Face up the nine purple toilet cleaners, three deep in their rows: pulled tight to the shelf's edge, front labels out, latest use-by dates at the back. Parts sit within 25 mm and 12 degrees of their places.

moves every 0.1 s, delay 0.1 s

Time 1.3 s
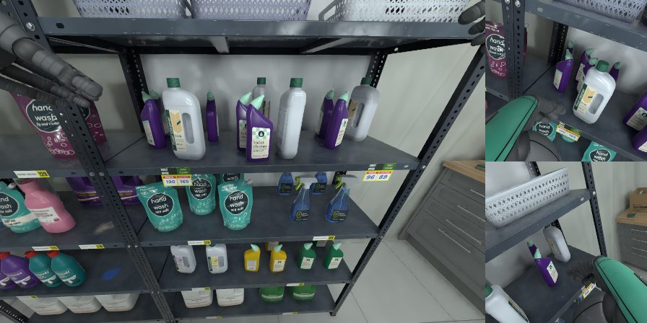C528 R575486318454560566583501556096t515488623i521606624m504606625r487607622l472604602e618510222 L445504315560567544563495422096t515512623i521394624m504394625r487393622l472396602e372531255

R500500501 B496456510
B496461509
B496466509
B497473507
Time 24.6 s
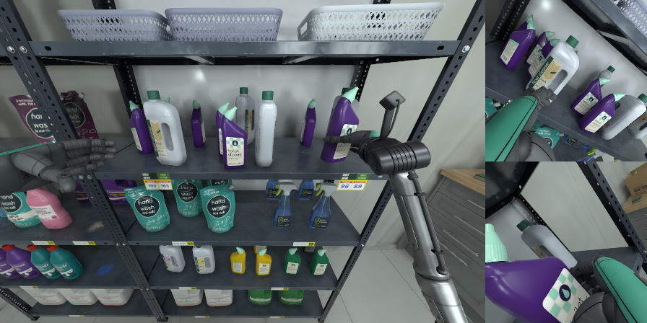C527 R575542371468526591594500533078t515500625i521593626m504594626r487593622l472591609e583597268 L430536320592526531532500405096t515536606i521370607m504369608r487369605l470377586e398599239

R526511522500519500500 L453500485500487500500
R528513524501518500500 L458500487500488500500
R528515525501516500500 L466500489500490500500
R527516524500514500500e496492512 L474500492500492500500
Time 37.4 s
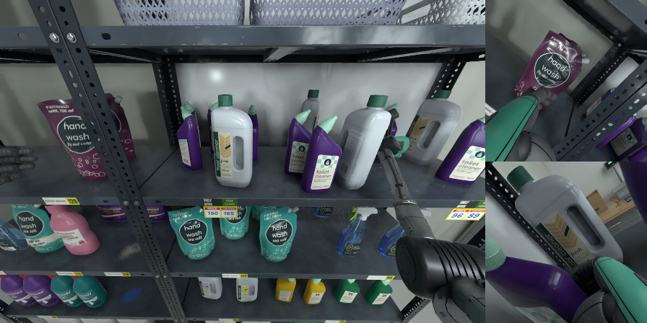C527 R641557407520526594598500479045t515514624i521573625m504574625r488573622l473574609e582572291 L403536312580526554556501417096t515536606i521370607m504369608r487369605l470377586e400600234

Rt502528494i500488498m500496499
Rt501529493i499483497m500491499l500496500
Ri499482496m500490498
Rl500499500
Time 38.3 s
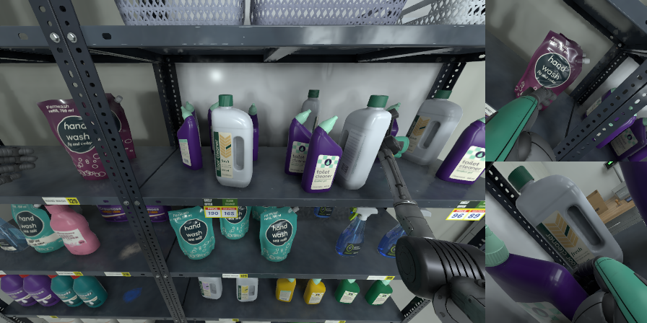C527 R641557407521526594598500479041t516517624i520574625m504574625r487574621l472573609e582572291 L403536312580526554556501417096t515536606i521370607m504369608r487369605l470377586e400600234

R500490491501494500500
R499491483501490500500
R498492476501486500500e520523474
R498493471500483500500
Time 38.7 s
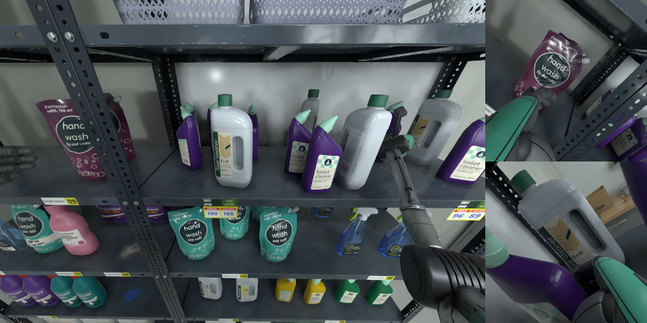C528 R640555404513526596599500487041t515517624i520574625m503574625r487574621l472573609e584576287 L403536312580526554556500417096t515536606i521370607m504369608r487369605l470377586e400600233

R497495469500481499500
R497497470501480499500
R497497470501480500500
R497496471500481500500t501529492m501492498l501499500
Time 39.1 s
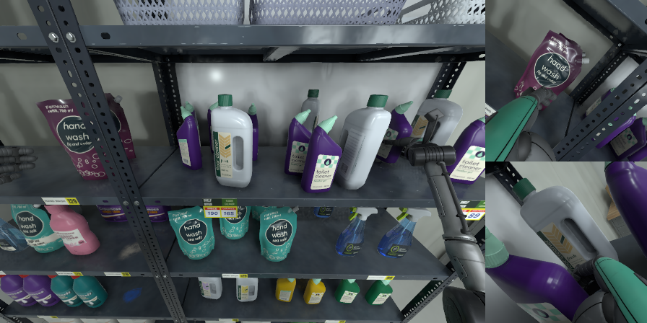C527 R638554392488526596599500513041t515517624i520573625m503574625r487574621l472573609e595584273 L403536312580526554556501417096t515536606i521370607m504369608r487369605l470377586e400600234

R497497472500481500500
R497497473501482500500
R498497474501483500500e523492469
R499497476501484500500
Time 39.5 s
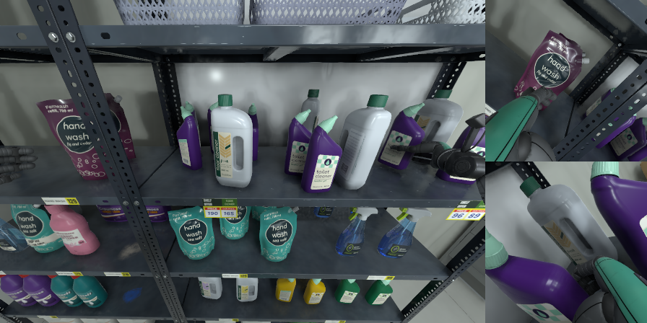C527 R636554380462526589592501539041t514517624i520573625m504574625r487574621l472573609e606584258 L403536312580526554556501417096t515536606i521370607m504369608r487369605l470377586e400600233

R500497477500485500500
R500498478500485500500
R499498478500484500500
R499498479500484500500
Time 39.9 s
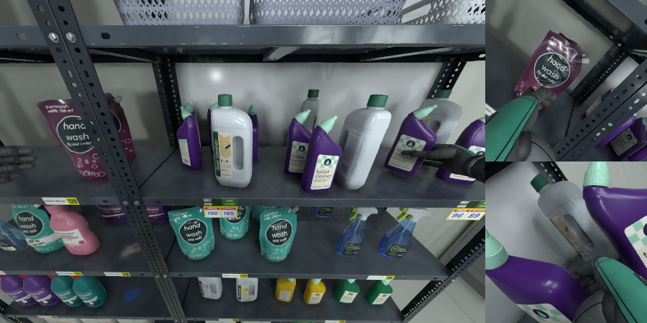C527 R634554370443526578581500559041t514517624i520573625m504574625r487574621l472573609e612582249 L403536312580526554556501417096t515536606i521370607m504369608r487369605l470377586e400600233

R500497479500485500500
R500498481500487500500
R500498484500489500500
R499498489501492500500
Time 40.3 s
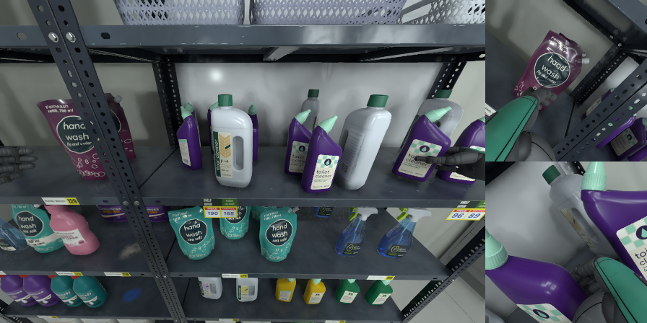C527 R633554361427526564566501575041t514517624i520573625m504574625r487574621l472573609e613581247 L403536312580526554556501417096t515536606i521370607m504369608r487369605l470377586e400600233

hold
hold
hold
hold
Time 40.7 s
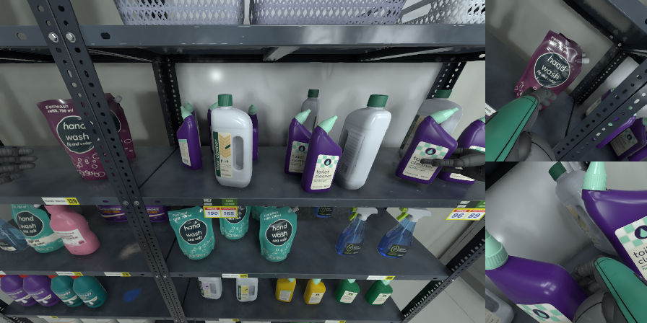C527 R633554359423525559561500580041t514517624i520573625m504574625r487574621l472573609e613580248 L403536312580526554556501417096t515536606i521370607m504369608r487369605l470377586e400600233

hold
R499497499
hold
hold
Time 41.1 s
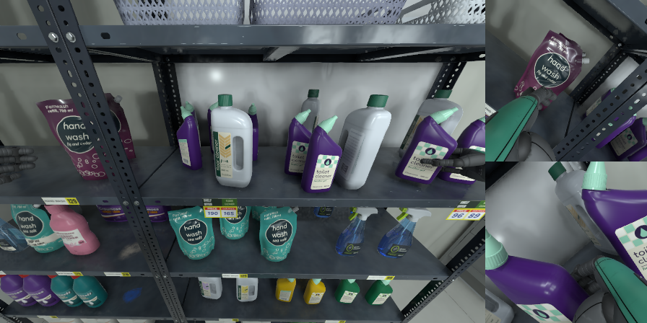C527 R633554359423525559561500579041t514517624i520573625m504574625r487574621l472573609e613580248 L403536312580526554556501417096t515536606i521370607m504369608r487369605l470377586e400600233

hold
R499499494500496500500
R499499489500492500500
R499498485500489500500
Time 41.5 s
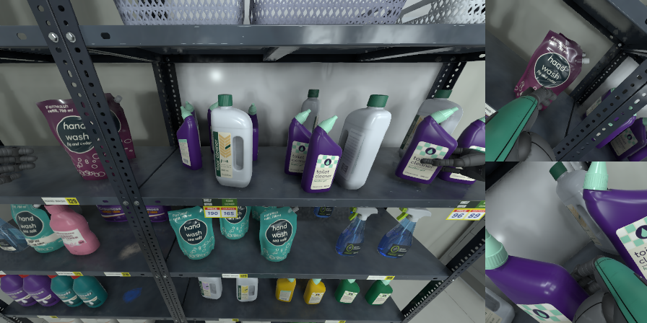C527 R633554358422525557559500581041t514517624i520573625m504574625r487574621l472573609e613580248 L403536312580526554556501417096t515536606i521370607m504369608r487369605l470377586e400600233

R499499483500487500500
R499501484500487499500t503529492m500493498l500499500
R498503486500489499500
R498504490500492500500
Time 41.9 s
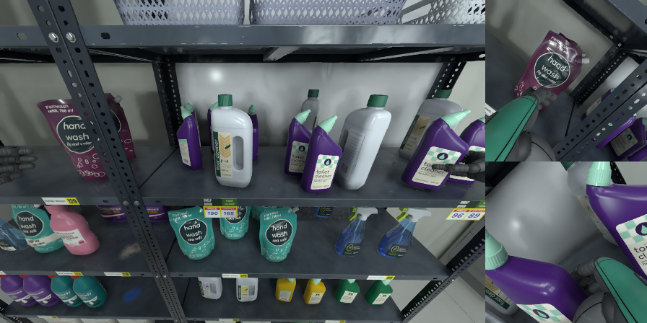C527 R632554351413526542544500590041t514517624i520573625m504574625r487574621l472573609e615578249 L403536312580526554556501417096t515536606i521370607m504369608r487369605l470377586e400600234

R499504493500494500500
R499504496
R500505498
hold
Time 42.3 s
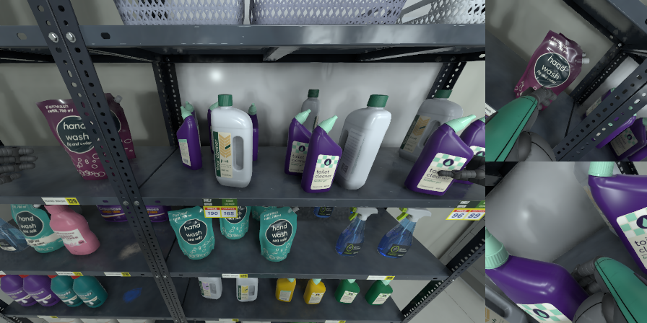C527 R632556347410526535536500593041t514517624i520573625m503574625r487574621l472573609e615577250 L403536312580526554556501417096t515536606i521370607m504369608r487369605l470377586e400600233

hold
hold
R500501500t501515497i500492498m500496499r500498500
Rt499500500i500499500m500499500r500499500l499500500
R501500499t500499500i500501500m500501500r500501500l500501500
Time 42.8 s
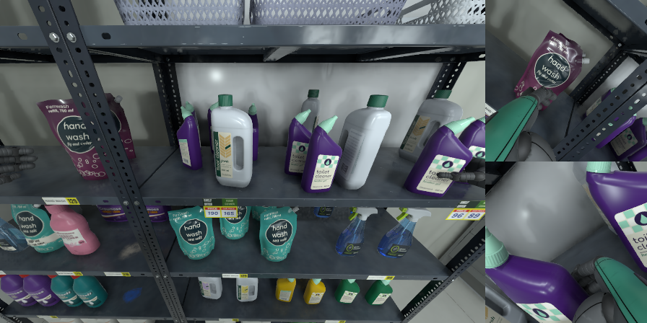C527 R632557347410526535536500593042t515517624i520573625m503574625r487574622l472573609e615577250 L403536312580526554556501417096t515536606i521370607m504369608r487369605l470377586e400600234

Rt500499500i500502500m500502500r500502500l500502500
Rt500499500i500502500m500503500r500503500l500503500
R503500499t500499500i500503500m500503500r500503500l500504500
R509496496t500493500i500508500m500508500r500508500l500511500
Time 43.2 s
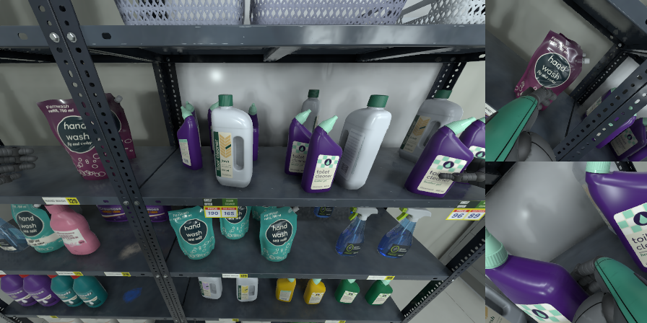C527 R632557347410526535536500593047t515514624i520576625m503576625r487576622l472575609e615577250 L403536312580526554556501417096t515536606i521370607m504369608r487369605l470377586e400600234

R516491494t500490500i500513500m500512500r500513500l501514499
R520487492t500490500i500512500m501512500r500512500l501513499
R522486490
R520485483i501503500
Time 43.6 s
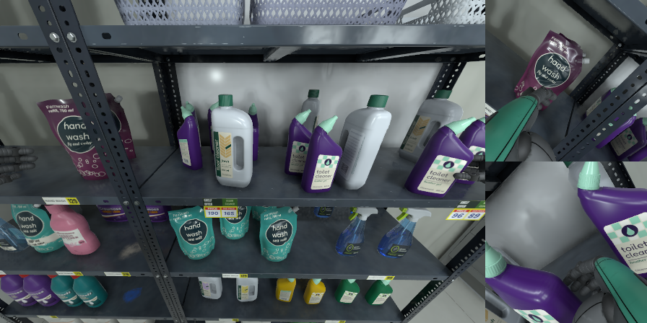C527 R638554345410526534536500593068t515505624i520588625m503588626r487588622l472589609e617573251 L403536312580526554556501417096t515536606i521370607m504369608r487369605l470377586e400600234

R516485474500501500500l500501500
R510487467500502500500
R505489464500502500500e501509476
R501494463500502500500
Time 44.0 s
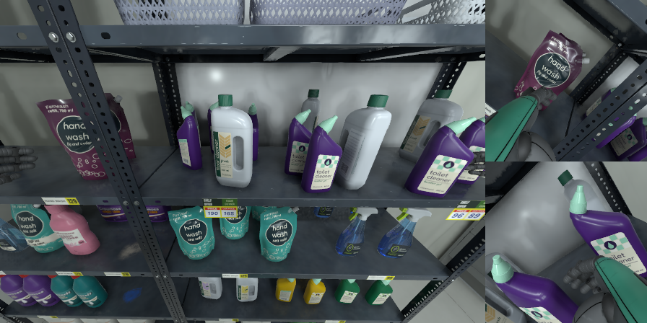C527 R645548335410526536537500593074t515502624i521591625m504591625r487591622l472593608e619570246 L403536312580526554556501417096t515536606i521370607m504369608r487369605l470377586e400600233

R500497464500502500500
R500500469
R500501477500501500500
R500501487
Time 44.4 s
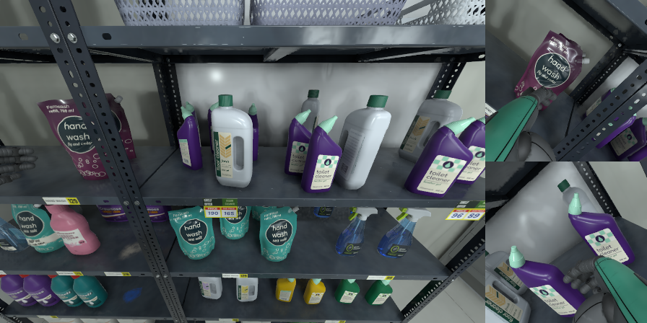C527 R646546320412526539541500591074t515502624i521591625m504591625r487591622l472593608e618576238 L403536312580526554556501417096t515536606i521370607m504369608r487369605l470377586e400600234

hold
hold
hold
hold
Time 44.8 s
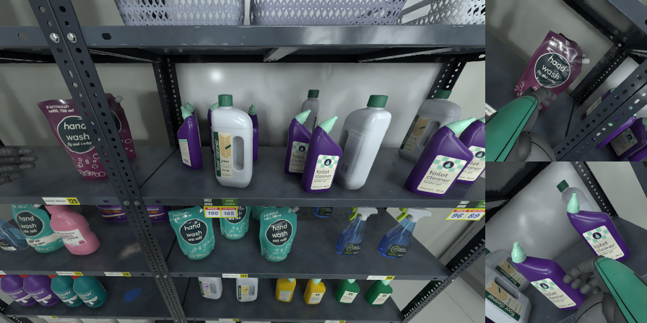C527 R646547317412526540541500591074t515502624i521591625m504591625r487591622l472593608e617578237 L403536312580526554556501417096t515536606i521370607m504369608r487369605l470377586e400600234

hold
hold
R500500501
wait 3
B496501500
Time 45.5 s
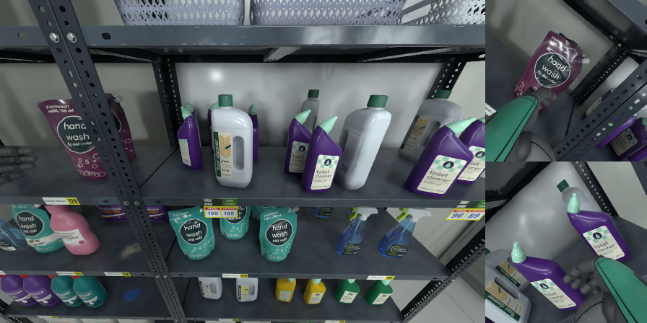C527 R646547317412526540541500591074t515502624i521591625m504591625r487591622l472593608e617578237 L403536312580526554556501417096t515536606i521370607m504369608r487369605l470377586e400600234

B485504500
B469508500
B456511499
B450512499
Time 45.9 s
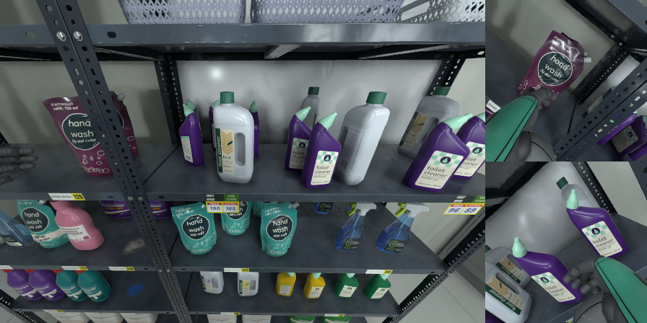C528 R646548317412526539541501591074t515502624i521591625m504591625r487591622l472593608e617577236 L403536312580526554556500417096t515536606i521370607m504369608r487369605l470377586e400600233

B452512499
B461510499
R501503508499500500500 B475506499
hold
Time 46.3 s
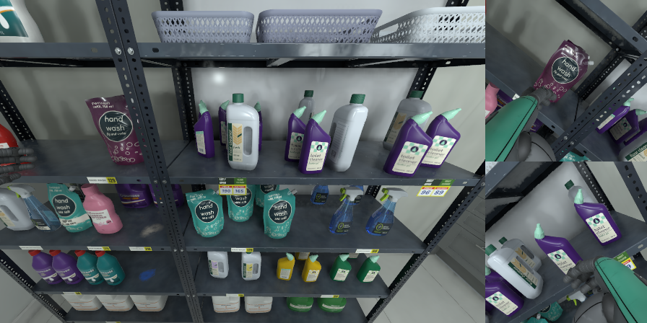C527 R646546318412526540541499591074t515502624i521591625m504591625r487591622l472593608e618578242 L403536313580525554556501417096t515536606i521370607m504369608r487369605l470377586e401600238

hold
hold
hold
R499497494
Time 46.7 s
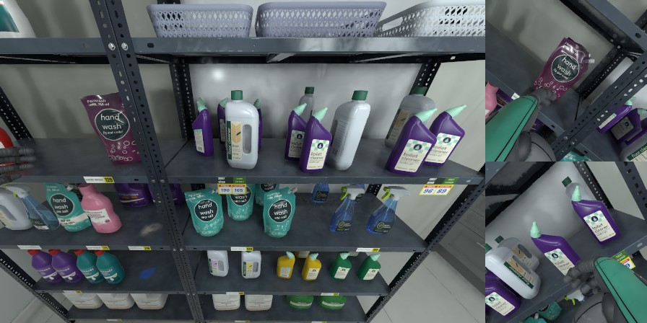C528 R645547317412526539541501591074t515502624i521591625m504591625r487591622l472593608e617578235 L403536312580526554556500417096t515536606i521370607m504369608r487369605l470377586e400600232

hold
hold
hold
hold
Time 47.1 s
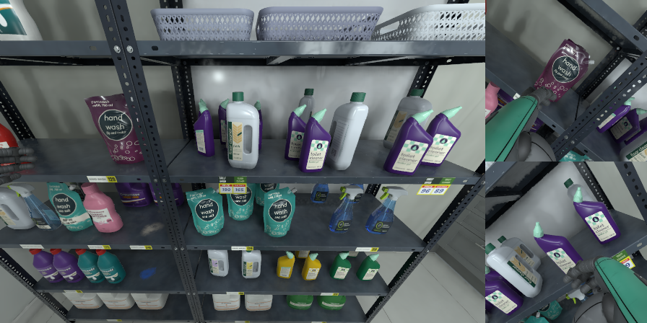C527 R646546317412526540541500591074t515502624i521591625m504591625r487591622l472593608e618578238 L403536312580525554556501417096t515536606i521370607m504369608r487369605l470377586e400600235

hold
R492503505500504500500t500498500i500503500m500502500r500503500l500502499
R484506509500509499500
R476510515499513499500m500502500
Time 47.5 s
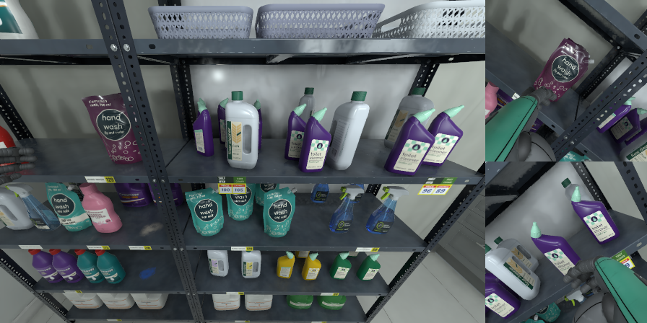C527 R644548319414526543545500589076t515501624i521592626m504592625r487592622l473593608e616579236 L403536312580526554556501417096t515536606i521370607m504369608r487369605l470377586e400600233

R471511520499516500500
R467507525500517501500
R467501529501518502500
R467495533503518503500
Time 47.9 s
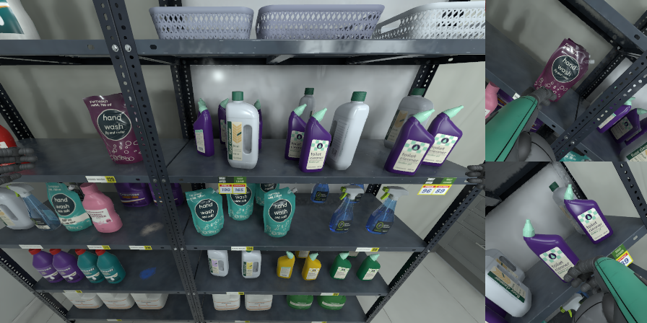C527 R632551329426527562565501576078t515500624i521594625m504593625r487594622l473592608e607591233 L403536312580526554556501417096t515536606i521370607m504369608r487369605l470377586e400600234

R467490535504517503500
R467487536504517503500
R467486537504517503500
R466488538503518503500e489506529
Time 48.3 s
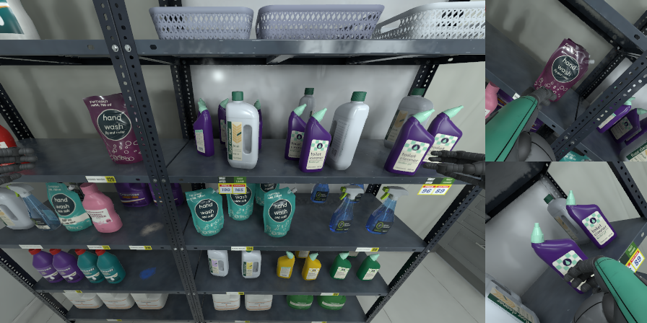C527 R618547345444520580582500557078t515500624i521594625m504593625r487594622l473592608e602596234 L403536312580526554556501417096t515536606i521370607m504369608r487369605l470377586e400600234

R466491537501518502500e484506537
R466496534499518500500
R468500530498518499500
R472506523496516498500
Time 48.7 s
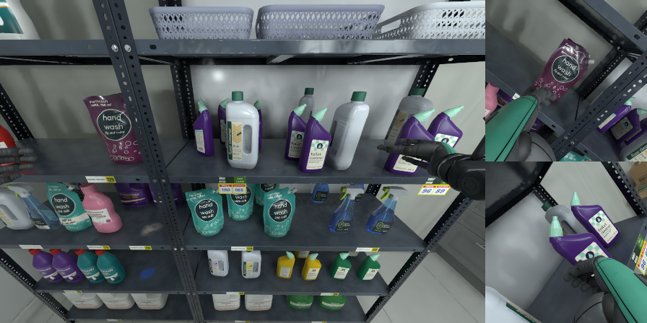C527 R604544360466519592594501535078t515500624i521594625m504593625r487594622l473592608e596598248 L403536312580526554556501417096t515536606i521370607m504369608r487369605l470377586e400600233

R476509517494514498500
R481508513495511499500
R486504511497508499500
R493502507
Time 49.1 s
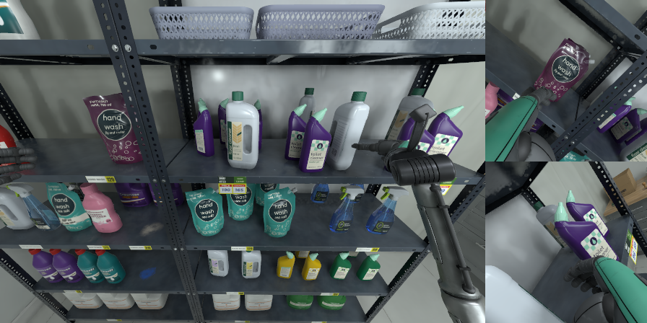C527 R595547367484525595599500516078t515500624i521594625m504593625r487594622l473592608e588599261 L403536312580526554556501417096t515536606i521370607m504369608r487369605l470377586e400600234

R498501503500501500500
hold
hold
hold
hold
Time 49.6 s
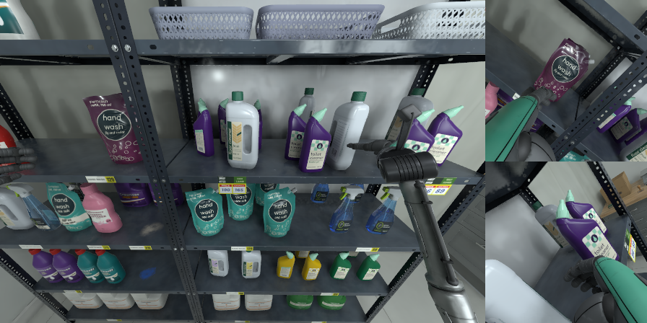C527 R594547369486526596599500514078t515500624i521594625m504593625r487594622l473592608e585599263 L403536312580526554556501417096t515536606i521370607m504369608r487369605l470377586e400600234

R500499499
hold
R501500499
hold
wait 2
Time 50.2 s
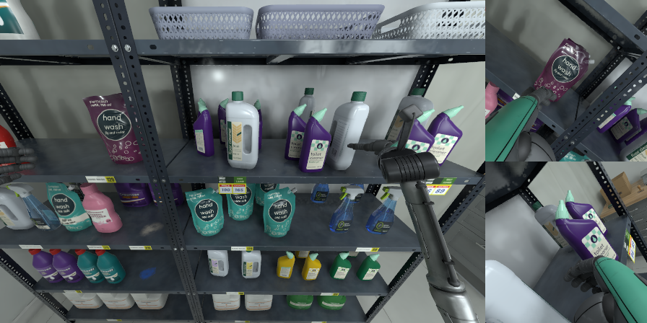C527 R594547368486526596599500514078t515500624i521594625m504593625r487594622l473592608e586599263 L403536312580526554556501417096t515536606i521370607m504369608r487369605l470377586e400600234

R491498504500505500500e495497510
R483495510500509500500
R482495519500508500500
R486497527500505500500
